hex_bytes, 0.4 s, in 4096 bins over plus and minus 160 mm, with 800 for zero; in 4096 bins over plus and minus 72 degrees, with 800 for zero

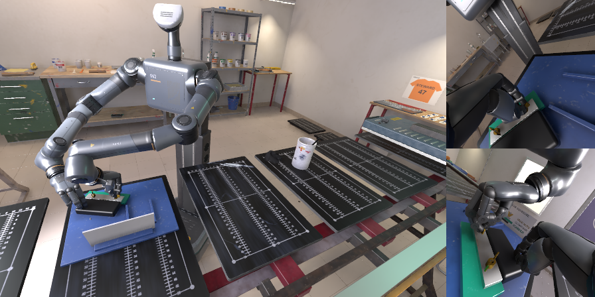R -482 608 563, 37 91 -22, 62 -41 -66, 0, tips 16 42 120, 24 53 126, 6 50 124, -13 42 61. L -387 604 622, 0 100 1, -10 1 -100, 0, tips 17 -42 122, 24 -55 125, 6 -54 124, -13 -41 61. Base. Camera 648, 4 50 86, 100 -8 0

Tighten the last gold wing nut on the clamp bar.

800800800800800800FFC866A006E47E56E07528006F27498017FE7E08017FB7FD7F87FF6B0FA77EF85A8198007A580E8007BC811800800800800800800
